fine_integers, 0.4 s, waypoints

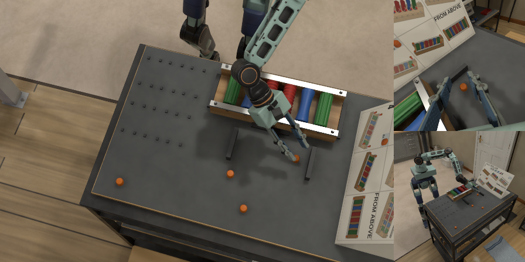R 602 449 97, 28 69 -67, 92 -38 0, 42. Camera 1131 452 1485, -32 -19 -93, -39 92 -6
60232,44871,9663,-20967,-13985,-9281,4214

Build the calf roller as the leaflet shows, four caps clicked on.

60353,45027,7787,-21141,-13893,-9414,4214
